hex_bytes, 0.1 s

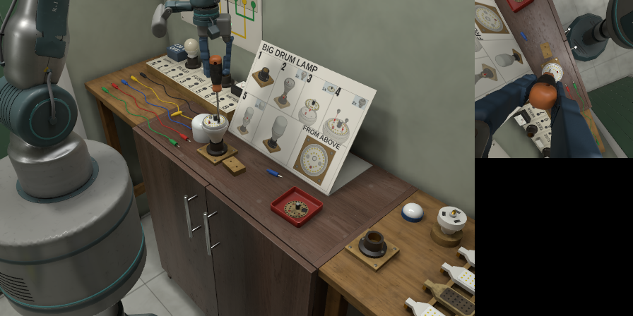R -93 586 1124, 0 100 -6, -100 0 2, 31. Base. Camera 863, -2 62 79, 100 4 0

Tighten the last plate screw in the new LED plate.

7E27E57FE7E9800A5DC2D800800800
